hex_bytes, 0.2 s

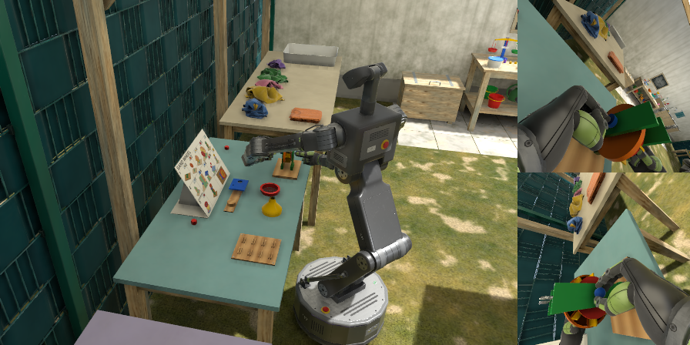R 245 1169 2141, -97 -3 23, 19 50 84, 14, tips 15 28 125, 24 57 126, 6 59 125, -10 42 57, -21 42 51. L 136 1169 2156, 97 11 22, 24 -23 -94, 0, tips 21 -44 80, 17 -46 124, 6 -44 75, -10 -40 67, -22 -38 60. Base. Camera 1282, 1 52 86, 100 -2 0

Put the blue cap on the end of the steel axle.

7FD805824800800800FED800800800800800800800800800800800800800800800800800800800800800FFF8008008008017F1808800800800800800800800800800800800800
